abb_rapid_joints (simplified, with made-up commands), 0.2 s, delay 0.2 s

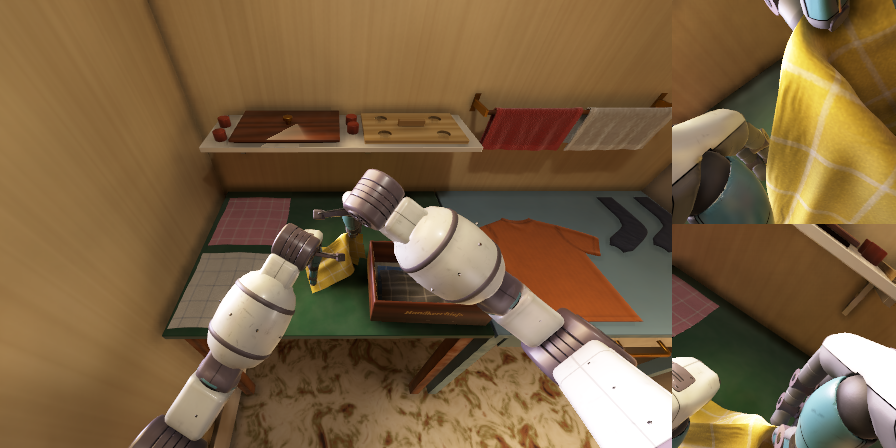R joints 60 29 -48 120 19 -98 54, 659 -46 169, 4 0 -100, 100 0 4, 0, tips 22 54 150, 30 70 153, 6 67 152. L joints 35 13 -27 111 0 -85 29, 662 66 22, 0 1 -100, -100 1 0, 102, tips 22 3 153, 29 -119 154, 6 -119 155. Torso joints 494. Base. Head 0 46. Camera 187 0 682, 70 0 -72, 0 -100 0
T_ROB_R: MoveAbsJ [59.6,28.8,-47.8,120.5,18.6,-97.6,53.9], v10, fine, tool0;
T_ROB_R: g_MoveTo 0.0;
T_ROB_R: Set_thumb [21.7,54.1,150.1];
T_ROB_R: Set_index [29.7,69.7,153.3];
T_ROB_R: Set_middle [5.8,67.4,151.5];
T_ROB_L: MoveAbsJ [35.1,13.0,-27.1,111.4,0.2,-85.1,29.2], v10, fine, tool0;
T_ROB_L: g_MoveTo 101.7;
T_ROB_L: Set_thumb [21.6,3.1,153.3];
T_ROB_L: Set_index [29.5,-119.2,154.3];
T_ROB_L: Set_middle [5.7,-118.7,154.7];
Set_torso [494.5];
Set_base [0.0,0.0,0.0];
Set_head [-0.1,45.7];

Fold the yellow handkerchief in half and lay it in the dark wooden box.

T_ROB_R: MoveAbsJ [59.6,28.8,-47.8,120.4,18.6,-97.6,53.9], v10, fine, tool0;
T_ROB_R: Set_thumb [23.8,69.3,143.8];
T_ROB_R: Set_index [29.2,56.9,148.0];
T_ROB_R: Set_middle [5.9,65.3,150.5];
T_ROB_L: MoveAbsJ [34.8,13.0,-27.1,111.1,0.1,-84.6,29.2], v10, fine, tool0;
T_ROB_L: g_MoveTo 101.6;
T_ROB_L: Set_thumb [21.7,3.0,153.4];
T_ROB_L: Set_index [29.9,-119.6,155.0];
T_ROB_L: Set_middle [5.6,-118.9,154.6];
Set_base [0.1,0.0,0.0];
